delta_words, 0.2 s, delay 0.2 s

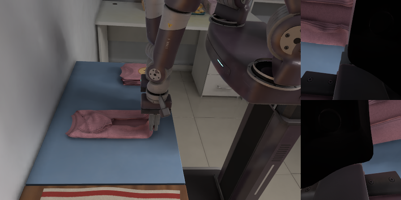R 46 560 709, -1 100 0, -100 -1 -6, 5. L 52 560 592, 0 100 -1, 100 0 6, 5. Base. Camera 1391, 4 60 80, 100 -7 0

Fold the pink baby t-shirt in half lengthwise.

R left 29 up 36 near 3 tipaway 0 close 5 L left 29 up 36 near 2 tipaway 0 close 5 B500500500
